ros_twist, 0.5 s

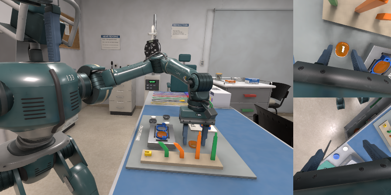R 378 -176 304, 0 0 -100, 0 100 0, 110. L 509 271 25, -1 1 -100, -87 -50 0, 52. Base. Camera 662 -257 300, -55 81 -23, 82 57 3

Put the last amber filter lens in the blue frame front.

right_twist: {linear: {x: 0.000, y: 0.000, z: 0.000}, angular: {x: 0.00, y: 0.00, z: 0.00}}
right_gripper: {position: 0.110}
left_twist: {linear: {x: 0.000, y: 0.000, z: -0.004}, angular: {x: 0.00, y: 0.00, z: 0.00}}
left_gripper: {position: 0.032}
cmd_vel: {linear: {x: 0.000, y: 0.000}, angular: {z: 0.000}}
